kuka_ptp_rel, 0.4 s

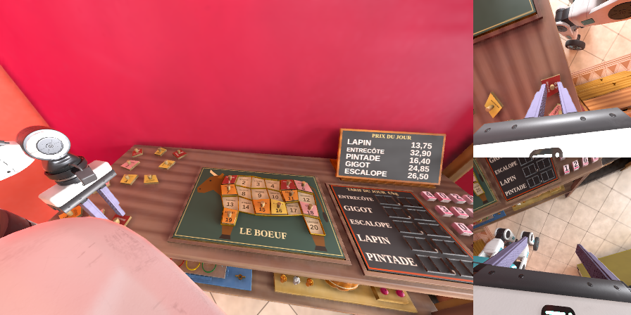R joints -5 115 31 109 -57 103 -149, 335 -382 269, 0 0 -100, 0 -100 0, 128. L joints 98 137 -96 130 90 -93 -78, 139 498 36, 2 -9 -100, -95 -32 1, 28. Torso joints 265. Base. Head 36 38. Camera 140 51 467, 64 46 -62, 59 -81 0

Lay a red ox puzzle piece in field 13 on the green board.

L: PTP_REL {A1 -0.20, A2 0.10, A3 -1.76, A4 -0.13, A5 -1.10, A6 1.51, A7 -0.23}
